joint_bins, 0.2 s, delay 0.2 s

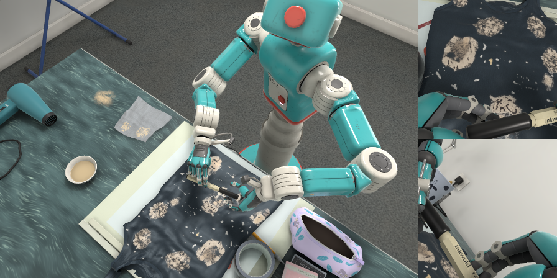R joints 69 0 -51 83 33 -43 19, 457 144 94, 37 52 -77, 56 54 63, 6, tips 16 21 82, 18 38 84, 5 35 83, -6 28 37, -14 28 34. L joints 97 74 -78 102 99 -62 96, 413 202 88, 14 -85 -51, -60 -48 64, 27, tips 10 -12 82, 16 -49 83, 4 -49 83, -6 -27 43, -14 -26 39. Torso joints 185. Camera 619 425 804, -29 -45 -84, -84 54 0

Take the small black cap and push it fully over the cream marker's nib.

128 128 128 128 128 128 128 0 128 128 128 128 128 128 128 128 128 128 128 128 128 128 128 128 129 128 128 128 128 128 109 128 128 128 128 128 128 128 128 128 128 128 128 128 128 128 128
